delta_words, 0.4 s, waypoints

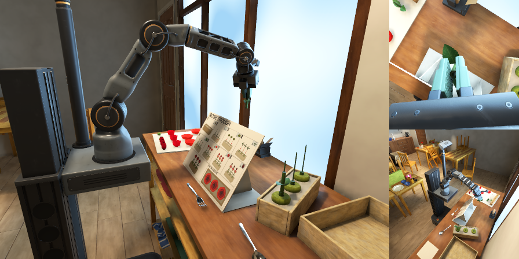R 231 131 993, 24 86 44, 88 0 -48, 9. Base. Camera 500, 0 28 96, 100 0 0

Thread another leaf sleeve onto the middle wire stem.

R right 14 down 10 near 41 cw 5 close 9 B500500500
